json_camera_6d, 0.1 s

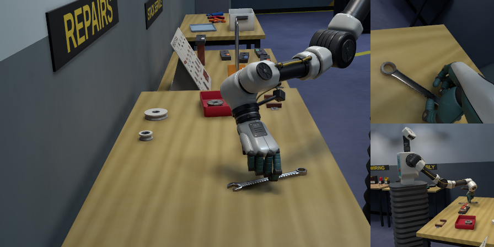R 188 129 1189, 5 94 33, 36 30 -89, 15, tips 17 26 107, 17 68 108, 7 43 74, -10 40 66, -22 39 59. Base. Camera 534, -4 -94 -33
{"arm": {"position": [0.188, 0.129, 1.189], "rotation": [0.933, -0.160, 0.322, 0.356, 0.297, -0.886], "gripper": 0.015, "thumb": [0.017, 0.026, 0.107], "index": [0.017, 0.068, 0.108], "middle": [0.007, 0.043, 0.074], "ring": [-0.010, 0.040, 0.066], "little": [-0.022, 0.039, 0.059]}, "base": [0.000, 0.000, 0.000]}

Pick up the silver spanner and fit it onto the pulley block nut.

{"arm": {"position": [0.189, 0.141, 1.194], "rotation": [0.932, -0.159, 0.325, 0.359, 0.292, -0.886], "gripper": 0.015, "thumb": [0.017, 0.026, 0.107], "index": [0.016, 0.068, 0.108], "middle": [0.007, 0.043, 0.074], "ring": [-0.010, 0.040, 0.066], "little": [-0.021, 0.039, 0.059]}, "base": [0.000, 0.000, 0.000]}
